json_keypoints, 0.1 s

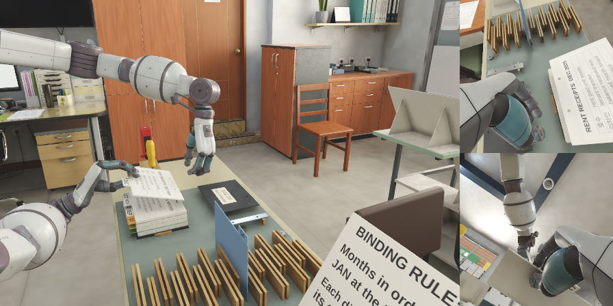R 466 354 936, 93 34 -17, 15 8 99, 0, tips 21 49 153, 33 68 154, 9 67 154. L 637 441 931, -43 29 -85, -47 73 49, 18, tips 21 -39 153, 30 -77 154, 6 -77 155. Base. Camera 751 -589 1351, 2 94 -34, 100 -2 -2
{"right": {"points": [355.1, 312.9, 956.2, 464.7, 352.9, 926.4, 467.6, 354.4, 946.1], "thumb": [21.4, 48.8, 152.7], "index": [33.4, 67.9, 154.4], "middle": [9.4, 66.6, 154.1]}, "left": {"points": [688.7, 405.5, 1033.4, 628.4, 454.5, 939.9, 646.2, 426.9, 921.6], "thumb": [21.0, -39.1, 153.4], "index": [29.7, -77.1, 154.1], "middle": [6.0, -76.9, 154.8]}, "base": [0.0, 0.0, 0.000]}

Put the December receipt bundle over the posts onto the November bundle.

{"right": {"points": [355.5, 318.1, 934.6, 466.8, 359.7, 914.8, 468.1, 360.7, 934.8], "thumb": [23.4, 72.8, 142.7], "index": [31.1, 56.6, 149.9], "middle": [7.8, 54.3, 147.7]}, "left": {"points": [688.5, 405.5, 1033.9, 628.4, 454.5, 940.5, 646.1, 427.0, 922.1], "thumb": [21.4, -38.5, 152.9], "index": [29.6, -77.3, 154.1], "middle": [6.0, -77.6, 154.3]}, "base": [-0.1, 0.0, 0.000]}
